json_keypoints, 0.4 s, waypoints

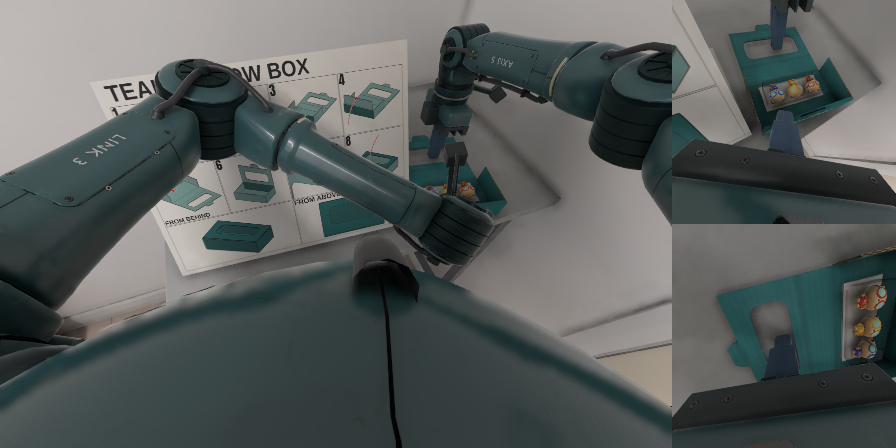R 600 -150 820, -13 -3 -99, -95 -27 13, 0. L 419 -139 858, 70 -20 -69, -26 -96 1, 0. Base. Head 7 57. Camera 98 9 1261, 54 7 -84, 12 -99 0
{"right": {"points": [615.5, -146.8, 939.0, 609.5, -147.4, 818.7, 590.5, -152.9, 821.4]}, "left": {"points": [335.4, -115.7, 939.9, 416.7, -149.1, 857.6, 422.0, -129.8, 857.4]}, "base": [0.0, 0.0, 0.000], "head": [0.122, 0.995]}

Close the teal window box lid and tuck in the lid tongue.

{"right": {"points": [607.6, -149.8, 929.8, 601.8, -150.5, 809.5, 582.8, -156.0, 812.1]}, "left": {"points": [334.4, -116.3, 932.7, 414.2, -149.4, 848.8, 419.5, -130.1, 848.6]}, "base": [0.0, -0.2, 0.000]}
